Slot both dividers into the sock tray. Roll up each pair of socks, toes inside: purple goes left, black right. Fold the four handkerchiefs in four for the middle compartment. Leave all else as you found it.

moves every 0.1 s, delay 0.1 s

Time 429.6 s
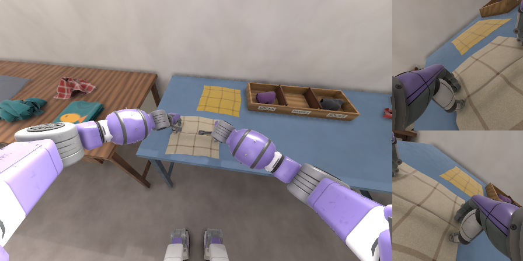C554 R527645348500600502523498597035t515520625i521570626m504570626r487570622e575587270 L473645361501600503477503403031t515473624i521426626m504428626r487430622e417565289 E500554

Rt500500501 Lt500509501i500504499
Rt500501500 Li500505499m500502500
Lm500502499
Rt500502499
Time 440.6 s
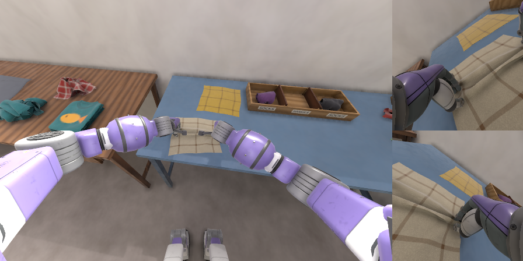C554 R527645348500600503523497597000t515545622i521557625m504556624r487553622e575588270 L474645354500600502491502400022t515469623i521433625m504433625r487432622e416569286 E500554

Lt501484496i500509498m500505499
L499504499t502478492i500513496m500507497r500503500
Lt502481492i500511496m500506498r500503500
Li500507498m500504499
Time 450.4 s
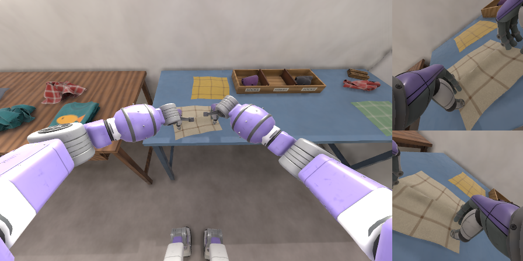C554 R524636369500600500494500600021t515529624i521565625m504565625r487566622e570578284 L477637360500600500506500400020t515471624i521436625m504435625r487435622e421567290 E500554

hold
hold
R501508504500498500500t500502500i500499500m500498500r500498500 L501507502500498500500t500499500i500501500m500501500r500501500
R502516508500496500500t500506499i500497500r500497500 L501514505500496500500t501495499i500502500r500503500
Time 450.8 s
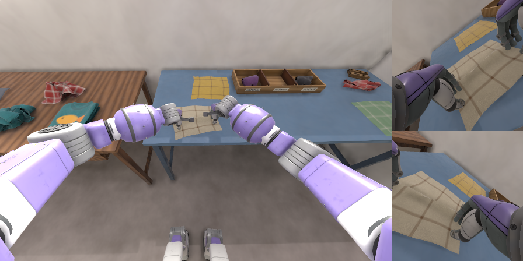C554 R524636369500600500494500600021t515529624i521565625m504565625r487566622e570578284 L477637360500600500506500400020t515471624i521436625m504435625r487435622e421567290 E500554

R503519509500495500500t500503500i500498500m500498500 L502517506500495500500t500498500i500501500
R503516509500496500500t500506498i500497499m500498499 L501515505500495500500t500495499i500502500
R502509505t501513496i500492497m500495498r500499500 L501510502t501487496i499507498m500504499
R501503501t500502500i500498500m500499500 Lt500499500i500501500m501500500
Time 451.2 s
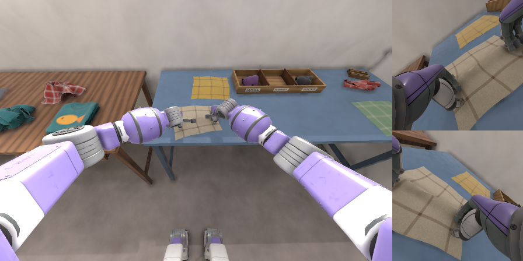C554 R525644373500600499487500599012t515535623i521561625m504562625r487563622e566578286 L478644362500600500513499401014t515466624i521438625m504436625r487438622e427571290 E500554

Rt500505499i500497500m500498500 Lt501493498i500504499m500503499
Rt499492503i500504502m500502501 Lt499507502i500497501m500500501
hold
R500501500500499500500
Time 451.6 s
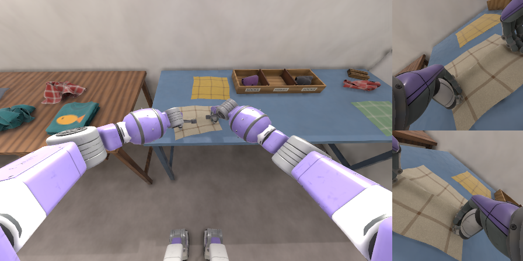C554 R525644373500600500487500599005t515539623i521558625m504560625r487562622e566578286 L478644362500600500513500401006t516461622i521441624m504439624r487438622e427571290 E500554

R500502500t500497500 L500501500t500503501
L500502500
R500502500 L500502500
R500502500 L500502500
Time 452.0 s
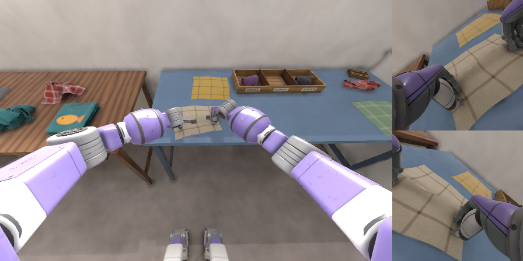C554 R525644373500600500486500599014t515532624i521561626m504562625r487562622e566578286 L478644362500600500513500401015t515468624i521439625m504438625r487438622e428571290 E500554

R500502499
R500502495500502500500 L500502497500501500500
R501503490500503500500 L501502494500503500500
R502503484500504499500 L501502490500504500500
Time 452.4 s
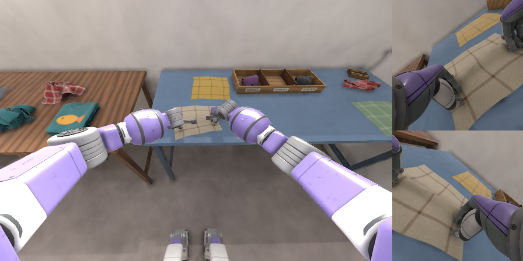C554 R525645372499600500488500599014t515532624i521561626m504562625r487562622e567579284 L478645362500600500512500401014t515468624i521439625m504438625r487438622e427571289 E500554

R503503479500505499500 L501502488500505500500
R504503478499505500500 L501502487500505500500
R504503477499505500500i500500499 L501502486500505500500t500501500
R503503477499505500500 L502502486500505500500t500502500
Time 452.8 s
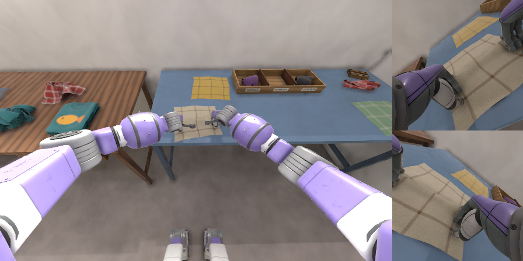C554 R526645364500600501495499600014t515532624i521562626m504562625r487562622e572583278 L478645357500600501505501400013t515467624i521438625m504438625r487438622e423572287 E500554

R503502477499505499500 L501502486499505500500
R503502479499505499500t500498501 L502502486499505500500i501500501
R503502479500505500500t500499500i500501500r500498500 L501502487500505501500
R503502479500505500500t500504499i500498500m500499500r500495500 L501502487500505500500
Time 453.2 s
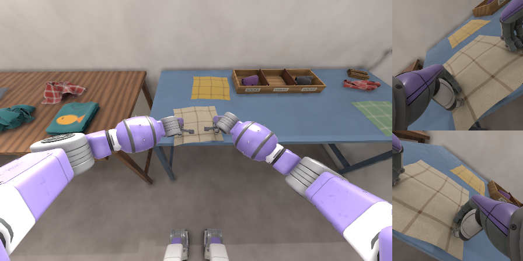C554 R527645354500600500502500600013t515534624i521562625m504562625r487562622e576586271 L479645351500600501498501400015t515468624i521438626m504438625r487438622e419572285 E500554

R503502481499504500500t501509497i500495499m500497499 L501502488499505500500
R503502485499504500500t501511497i500494499m500497499 L501502490499504500500t500499500
R502502490t501507498 L501502493i499501499
R501501495t499490503i500505501m500503501r500505500
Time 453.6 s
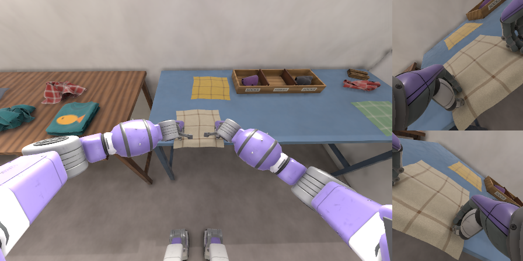C554 R528645347500600500508500600002t516542621i521558624m504559624r487557622e578588267 L479645348500600501492501400015t515469624i522438626m504438625r487438622e417572284 E500554

R500501498i500507502m500504502
Ri500507502
Ri500505502 L499502500500501500500
Rt500496501
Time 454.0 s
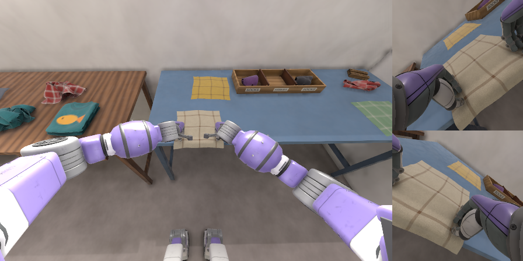C554 R528645346500600500508500600010t515535624i521560625m504561625r487562622e578588267 L480645347500600500492500400014t515468624i521439625m504438625r487438622e417572284 E500554

Rt500496501i500504501m499503501 Lt500501500
hold
Rt500496501i500505501 Lt500501501
hold
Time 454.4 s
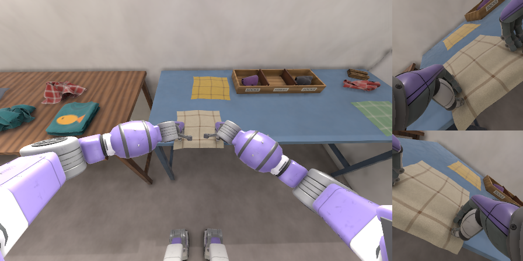C554 R528645346500600500508500600014t515533624i521562625m504562625r487562622e578588267 L480645347500600501491501400014t515468624i521439625m504438625r487438622e416572284 E500554

Li501499500
Li500499500
Rt500496501i501503501m501501501
Lt500502500
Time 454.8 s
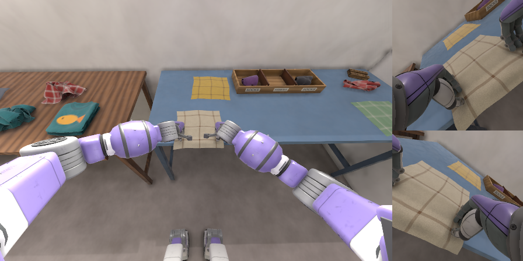C554 R528645346500600500508500600014t515533624i521563626m503562625r487562622e578588267 L480645347500600501491501400014t515467625i521438625m504438625r487438622e416572284 E500554

Ri501502501
Rt500495500i500503500m500502500 L500502500t500503500m500499500r500499500
R501500499502500499500t500494500i500504500m500503500r500501500 L499499499502499501500t499504500i500499500m500498500r500498500
R501495498505500499500t500495500i500503500 L499494498504499500500
R502489496508499499500t500493500i500505500m500504500r500504500 L499488496507498499500t500506500i500496500m500496500r500496500
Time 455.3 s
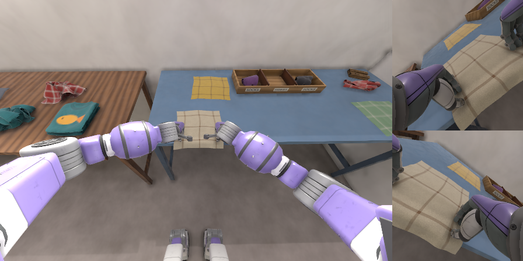C554 R528644346501600502508498600021t515528624i521565626m504564626r487563622e579588266 L479644346499600502491502400018t515470624i521438625m504437625r487437622e416572283 E500554

R503486494510498499500t500499500i500501500m500502500r500503500 L498486493510497500500t500501500i500498500m500499500r500498500
R502489493511498500500t500498500i500502500m500504500r500505500 L497489492511498500500t500503500i500495500m500496500r500495500
R502495493511498500500t500501500m500502500r500503500 L498494492511499499500t501500500i500498500m500499500r500498500
R502499492511499499500t500497500i500504500m500505500r500505500 L498499492511499499500t500505500i500494500m500494500r500495500
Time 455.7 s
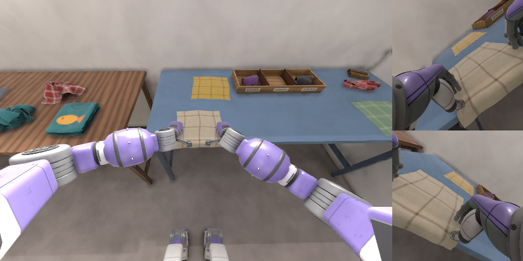C554 R529639344501598520505480598028t515525624i521568626m504568626r487568622e584590259 L478639344501598519495519402025t515473624i521433625m504433625r487432622e411575277 E500554

R502501492512499499500t500501500i500500499m500500499r500501500 L497501491512499500500t500501500i500499500m500499500r500499500e496508488
R502502491512499500500t500495500i500505500m500505500r500505500 L497502490512499500500t500506500i500495500m500494500r500495500
R502502491511499500500t500499500i500501500m499500500r500501500 L497502490511499500500t500501500i500499500m500499500r500499500
R502501491511499500500t500494500i500506500m500506500r500506500 L497502490511499500500t500506500i500494500m500494500r500494500
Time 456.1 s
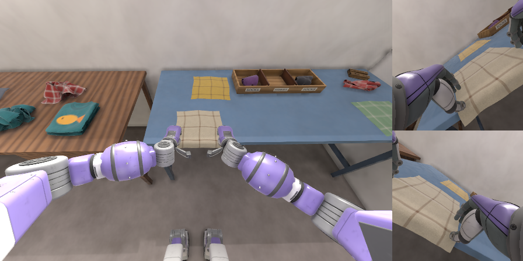C554 R530639340502593537504463593034t515522624i521572626m504572625r487572622e585592250 L477639340500593536496536407034t515478624i521429625m504428625r487428622e410578272 E500554

R502502491511499500500t500499500i499500500m500501500r500500499e504502484 L497502490511499500500t500501500i500499500m500499500r500499500
R502502491511499500500t500494500i500505500m500506500r500505500 L497502490511499500500t500506500i500494500m500494500r500494500
R502502491511499499500t500499500i500501500m500501500r500501500 L497502491511499499500t500501500i500499500m500499500r500500499
R502503491512499499500t500494500i500506500m500505500r500506500 L497503491512499499500t500506500i500495500m500494500r500494499
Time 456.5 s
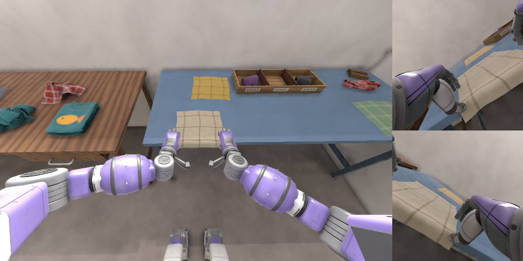C554 R531640337502586552502448586042t515518624i521575626m504576625r487576622e586593243 L476639337500586551498551414043t515482624i521424625m504424625r487424622e409582266 E500554

R502503492512499500500t500499500i500501500m500499500r500501500 L498503491512499500500t500501500i500499500m500499500r500499500
R502505494512499500500t500494500i500505500m500505500r500505500 L498505493512499500500t500506500i500495500m500495500r500494500e506508493
R502507495513499500500t500499500i500500499m500501500r501500500 L498507494513499500500t500501500i500499500m501500500r500499500
R501510496514500500500t500494500i500505500m500506500r500505500 L498510496514499500500t500506500i500494500m500495500r500495500
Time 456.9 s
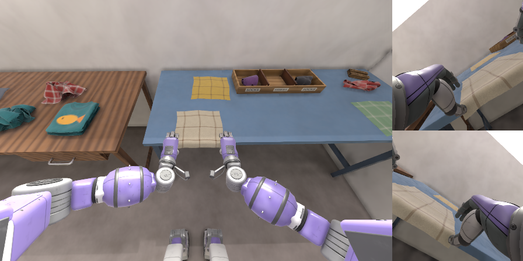C554 R532641335501576565501435576049t515515624i521579626m504579625r487580622e585595238 L475641334500576565499565424050t515485624i521421625m504420626r487420622e410585262 E500554

R500512498515500500500t501500500i500501500m500501500r500501500 L500512498514500500500t500501500i500499500m500499500r501500500
R500513500515500499500t500495500i500506500m500506500r500506500 L500514499515500500500t500506500i500495500m500494500r500495500
R500513501515500500500t500499500i500501500m500501500r500501500 L500514501515500500500t501501500i500499500m500499500r500499500
R499511505513500500500t500494500i500506500m500506500r500506500 L500512505513500500500t501506500i500494500m500494500r500494500
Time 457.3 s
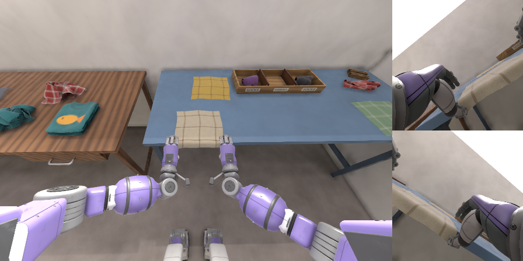C554 R532646335501558582500418558058t515511625i521583625m504584625r488584622e578598238 L474646334500558582500582442059t515490624i521416625m504416626r487416622e419592259 E500554

R499508511509499500500t500494500i500505500m500505500r500505500 L500508511509500500500t500505500r500495500
R500504515505500500500 L500504514504500500500
R500502514 L500502514t500502500
R500501509 L500501509500500500500
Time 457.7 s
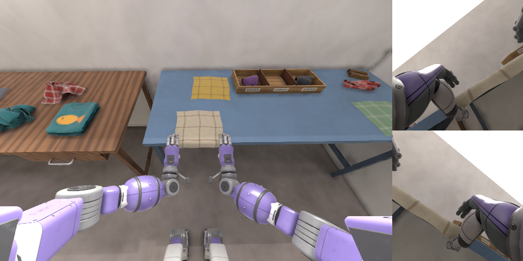C554 R532648340501550587500413550068t515505625i521588625m504588625r488589622e573599243 L475648339500550586499586450068t515495624i521412625m504412626r487411622e425594260 E500554

hold
L500500500
hold
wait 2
R500501499501500500500t500503500i500498500m500499500r500496500 L500501499501500500500t500499500i500501500m500501500r500501500
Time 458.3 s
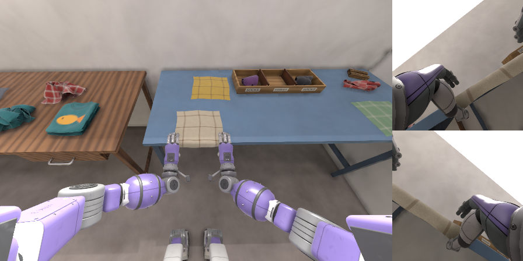C554 R532648341501550587500413550068t515505625i521588625m504589625r488589622e572599245 L475648340500551586500586449068t515495624i521412625m504412626r487411622e426594261 E500554

R500502499502500500500t501508500i500495500m500498500r500494500 L500503499503500500500t500497500i500503500m500503500r500503500
R500503498504500500500t500501500i500499500m500499500r500497500 L500505498504500500500t500496500i500502500m500501500r500506500
R500505498505500500500t500507500i500495500m500497500r500495500 L500505498505500500500t500489500i500506500m500503499r500506500
R499505497505499500500t500501500i500498500r500499500 L500505497505500500500t500497500i500503500m500503500r500502500
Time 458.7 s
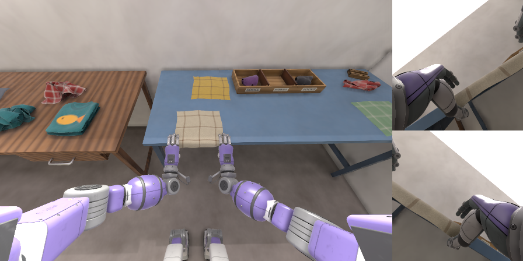C554 R532650341501545589500411545061t515510625i521585625m504587625r488584622e569600246 L474649340500546589500589454060t515490625i521415625m504414625r487417622e430595261 E500554

R500505497505499500500t500502500m500499500r500497500 L501505497505500500500t500495500i500504500m500503500r500504500
R500504498504500500500t500510499i500494500m500496500r500496500 L500504498505500500500t499500500r500502500
R499503498504500500500t500504500i500495500m500495500r500497500 L500504498504500500500t500498500r500503500
R500503499503500500500i500497500m500495500 L500503499503500500500t501490499i500506500m500504500r500502500
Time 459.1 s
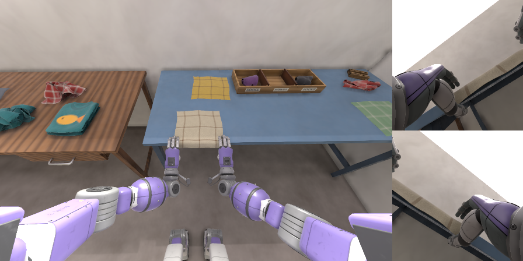C554 R532651340500540592500408540050t515516624i521580625m504583625r488580622e566601248 L474651339501539592500592461054t515487625i521419625m504417625r488419622e434597260 E500554

R500502499502500500500t500501500i500498500m500499500r500497500 L500502499502500500500t500496500i500505500m500505500r500504500
R500502499502500500500t501511498i500494499m500498499r500496500 L500502499502500500500m500505500
R500502499t500503500i500496500m500495500r500496500 L500502499t500499500i500502500m500501500r500504500
R500501499501500500500 L501502499501500500500t501489498i500506499m500502499
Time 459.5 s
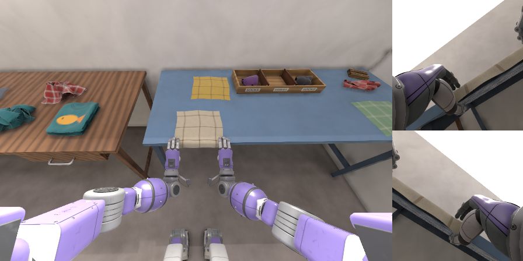C554 R532652339500536593500407536038t516523624i521574625m504579625r488576622e562601249 L475652339501536593500593464044t515482624i521424625m504422625r488424622e439598260 E500554

R500501499502500500500t499497501i500499501m500495501r500498500 L500502499502500500500t500498500i500503500m500505500r500503500
Rt500504500i500498500m500499500r500496500 Lt500497500i500503500m500503500
R500501500t501513498i500493499m500498499r500495500 Lt499504501i500500501r500501500
Rt500499500i500500499m500499500r500501500 Lm500501500
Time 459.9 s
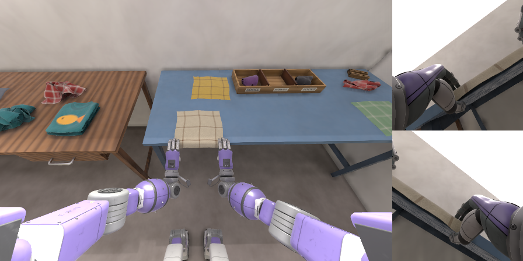C554 R532652339500534594500406534033t515525624i521572625m504574625r488571622e560601250 L475652338501534594500594466036t515477624i521427625m504425625r488426622e441598260 E500554

Ri500502500m500499500r500502500
hold
Li500500499m500501500
hold
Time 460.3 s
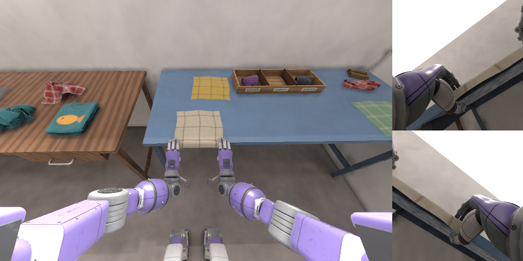C554 R532652339500535594500406535038t515521624i521573625m504574625r488573622e560601250 L475652338501534594500594466038t515479624i521427626m504426625r488426622e441598260 E500554

hold
hold
hold
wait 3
R500499500498501500500t500502500m500499500r500498500 L500499500498500500500t500499500m500501500r500501500
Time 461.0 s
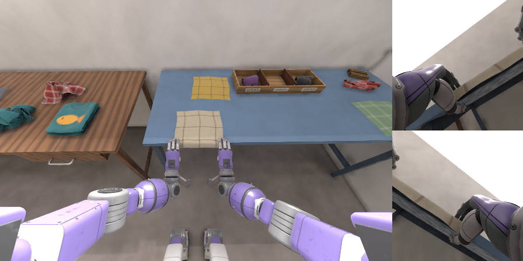C554 R532652339500535594500406535038t515520624i521573625m504574625r488573622e560601250 L475652338501534594500594466037t515479624i521427625m504427625r488426622e441598260 E500554

R500498500496501501500t500503500i500499500r500495500 L500498500496500500500t500497499r500505500
R500497500495500501500t501510498i500496499m500497499 L500496500495499500500t501491499i500504500m500502500
R501497499494500500500t500504500i500496500m500495500 L501496499494499500500t500496500m500504500
R501496499494500500500i500496500 L500496499494500500500m500504500r500502500
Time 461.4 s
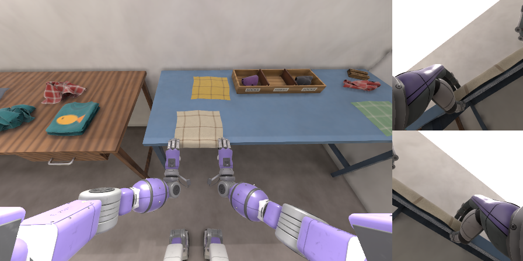C554 R532651339501542591501409542028t515527624i521570625m504570625r488569622e566601247 L475651338500542591500591458029t515473624i521430625m504429625r488431622e434597260 E500554

R500495499494500500500t500496501i500497501m500496501r500498500 L499495499494500500500i500500501m500501500r500503500
R500495498494500500500t500497500i500496500m500497500 L500495498494500500500t500492498i500504499m500501499r500503500
R500495498495500500500t500506499i500498500r500495500 L500495498495501500500t500499500i500501500m500502500
R499496497t501515496i500495498m500497498 L500496498t500498500i500505500m500504500r500502500
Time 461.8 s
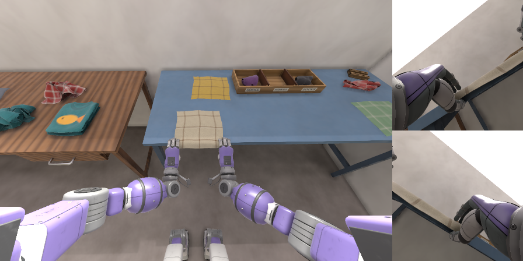C554 R532650338501549587501413549028t515524624i521567625m504567626r488567622e571600244 L475650337500549587500587451023t515470623i521432625m504431625r488434622e429596260 E500554

R500496498t502522494i500491497m500495498 L500497498t500499501i500503501r500503500e495498503
R500497498m500495498r500498500 L501498497i500504500m500504500r500503500e498499502
R500498498i500495499 L500497498t500499500i500501500m499500500r500504500e498499500
R500498498i500497500m500497500r500497500 L500497498t500493498i500505499m500502500r500504500
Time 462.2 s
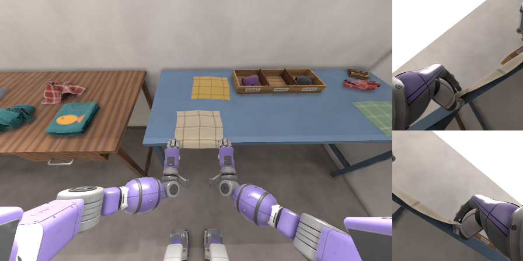C554 R532648337501550587501413550000t517545619i521559623m504561623r488562622e573600242 L475648336500549587499587451018t515469624i521436625m504436625r488438622e425594260 E500554

R500498498t500503500 L500498498t500496500i500505500m500504500r500504500
R500498498t500504499i499496499m500497500r500497500 L500499498r500502500
Rt500505499i499495499m500497500r500497500 L499499499t500499501i500504500m500504500r500503500
R500499499t500505499i500494499m500497500 L500498499t500497500m500504500
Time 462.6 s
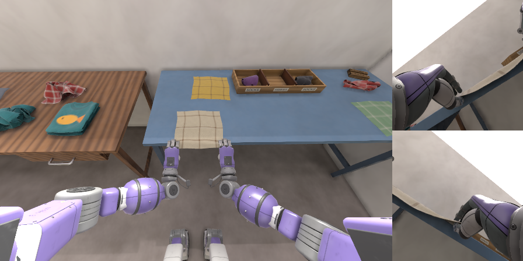C554 R532647336501550587501413550000t517546620i520558623m504558623r488559622e574599241 L475647335500550587499587450010t515465624i521441625m504440625r488442622e425594260 E500554

R500498499t500506498r500498500 L500498499t500498500m500501500r500504500
Rt500507498i500493498m500497499r500498500 L500499499t501492497i500505498m500502499r500504500
R500499499i499492497m500497499r500497500 L500499499t500497500i500504500m500504500r500504500
R500499499t500507497m500497499 Lr500505500
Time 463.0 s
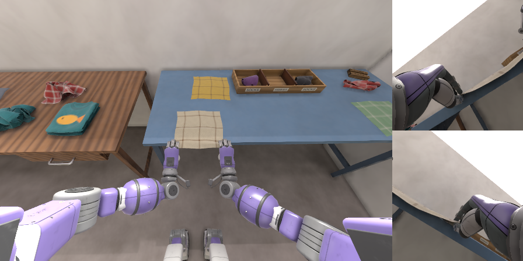C554 R532647336501550587501413550000t517546620i521558624m504556623r488556622e574599241 L475647335500550587499587450001t516460623i521445625m504443625r488446622e424594259 E500554

Rt500508497 Lm500504501r500505500
Lt499497500i500504500m500505500r500505500
Lt499496500i500505500m500505500
Ri500491497m500497499r500499500 Lt500495500i500506499m500506500
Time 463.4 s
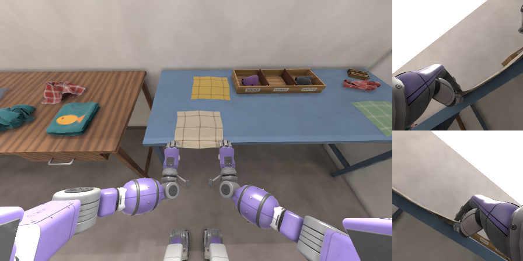C554 R532647336501550587501413550000t516547620i520558624m504555623r488555622e574599241 L475647335500549587499587451000t515461625i521447626m504448626r488452622e424594259 E500554

Lt500493499i500506498
Lt500493498m500502499
Lt501485495i499509497m500504497
Rt501508497i500490497 Lt502478491i498513495m501506496
Rm501498500 Lt502476490i498515494m501507496
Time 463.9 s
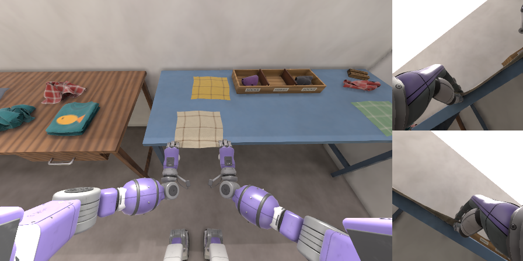C554 R532647336501550587501413550000t516547621i521558625m504554623r488554622e574599241 L475647335500549587499587451000t515461625i522448626m503450626r488453622e424594259 E500554

Rr500499500
Rt500509496m500497499
Rt500510496i499490496m500497499r500499500
hold
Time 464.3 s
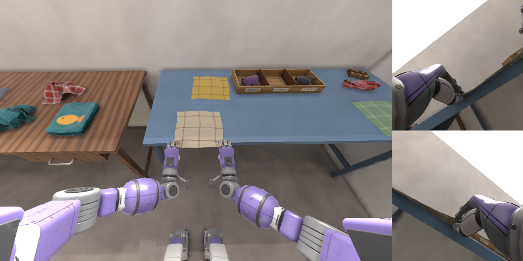C554 R532647336501550587501413550000t517547621i522557625m504553624r488553622e574599241 L475647335500549587499587451000t515459625i523450626m504451625r488453622e424594259 E500554

Rr500499500 L500500500
hold
R500496500499500500500 L500496501499500500500
R500489501497500500500 L500489502497500500500
R501481502495500500500 L500481504495499500500
R501474503493500500500 L500473505493500500500
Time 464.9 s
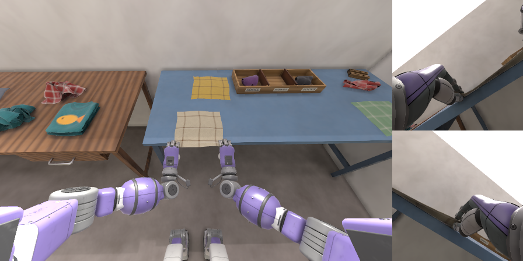C554 R532643336501552585501415552000t517547621i522557625m504553624r488552622e578598239 L475644335500552585500585448000t515459625i523450626m504451625r488453622e420592260 E500554

R500469505492499500500 L499468506491500500500
R500468505491499500500 L499468507491500500500e478483507
R500469506491500500500 L500469507491500500500e482484509
R500468507491500499500e513493504 L500469507491500500500e484484508
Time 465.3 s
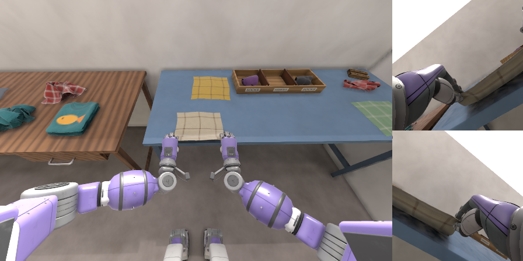C554 R532631338500563578501422563000t517547621i522557625m504553624r488552622e585595236 L475631338500563578500578437000t515459625i523450626m504451625r488453622e410585262 E500554

R500468507491500500500e513492510 L500469507491500500500e486485508
R501468508491500500500 L500468508491500500500e488484509
R501470508490500500500 L500469508490500500500e490484511
R500469508490500500500 L500469508491500500500e491484512
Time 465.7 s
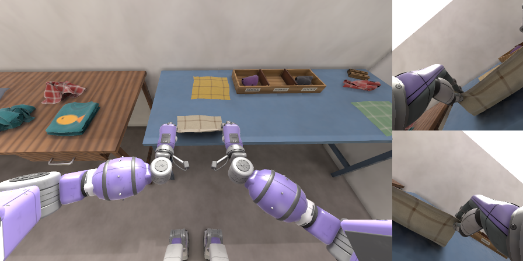C554 R532617341500573568501432573000t517547621i522557625m504553624r488552622e590591242 L475617341500574568500568426000t515459625i523450626m504450625r488453622e405578267 E500554

R500470507490500500500 L500470508491500500500
R500469507490500500500 L499468508490500500500
R500469507490500500500 L499468507489500500500
R500469507489500500500 L500469507489500500500
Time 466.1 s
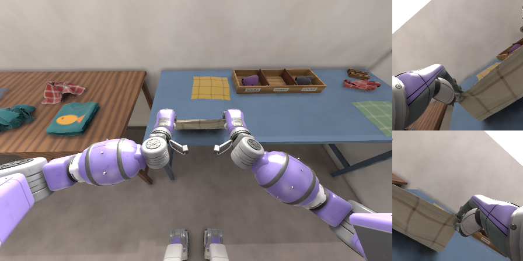C554 R532603343500583557501444583000t517547621i522557625m504553624r488552622e592587251 L475603344500583556500556417000t515459625i523450626m504450626r488453622e402571272 E500554

R500469507489500500500 L500469507489500500500e499480518
R500469507489500500500 L500470507489500500500e500479519
R500469507489500500500 L500469507490500500500e502480518
R500471506490500500500 L500471506490500500500e503482516
